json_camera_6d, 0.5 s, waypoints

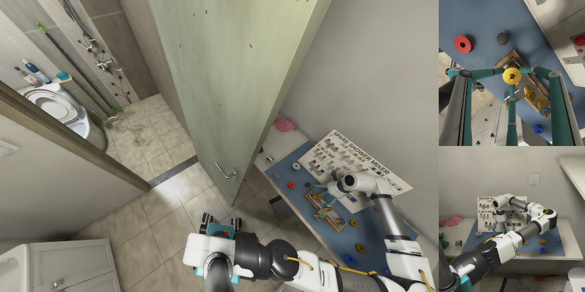R 585 298 866, 0 51 86, 80 51 -31, 36, tips 0 -24 198, 22 13 198, -21 13 199. Base. Camera 1835, -1 -51 -86
{"arm": {"position": [0.585, 0.298, 0.866], "rotation": [0.595, -0.692, 0.409, 0.804, 0.510, -0.306], "gripper": 0.036, "thumb": [0.000, -0.024, 0.198], "index": [0.022, 0.013, 0.198], "middle": [-0.021, 0.013, 0.199]}, "base": [0.000, 0.000, 0.000]}

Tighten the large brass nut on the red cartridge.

{"arm": {"position": [0.586, 0.297, 0.865], "rotation": [0.906, 0.364, -0.217, -0.423, 0.781, -0.460], "gripper": 0.022, "thumb": [0.000, 0.008, 0.186], "index": [-0.020, -0.012, 0.179], "middle": [0.021, -0.012, 0.178]}, "base": [0.000, 0.001, 0.000]}
